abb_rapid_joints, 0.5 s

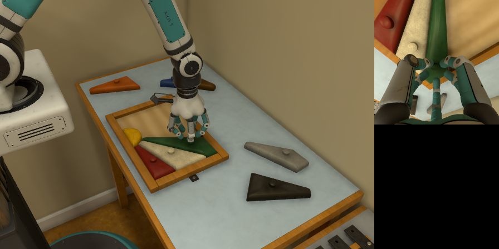R joints 9 38 121 0 21 -7, 488 -68 76, 0 0 -100, 100 -3 0, 37, tips 0 -25 146, 23 -7 146, 15 21 146, -17 23 146, -25 -8 146. Torso joints 830. Base. Camera 113 -744 763, 37 67 -65, 87 -49 -2
MoveAbsJ [9.0,38.0,120.8,-0.4,20.9,-6.5], vmax, fine, tool0;
g_MoveTo 37.1;
Set_thumb [0.0,-25.2,145.7];
Set_index [23.2,-7.2,145.7];
Set_middle [15.0,21.0,145.8];
Set_ring [-17.0,23.1,146.2];
Set_little [-24.6,-7.8,146.0];
Set_torso [830.0];
Set_base [0.0,0.0,0.0];

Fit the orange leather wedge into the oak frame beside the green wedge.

MoveAbsJ [-8.3,33.7,125.1,-0.2,20.9,4.8], vmax, fine, tool0;
g_MoveTo 48.5;
Set_thumb [0.0,-31.3,146.5];
Set_index [29.8,-9.7,146.6];
Set_middle [19.6,26.8,146.6];
Set_ring [-18.8,26.0,146.9];
Set_little [-30.9,-10.5,147.1];
Set_base [0.1,-0.2,0.0];
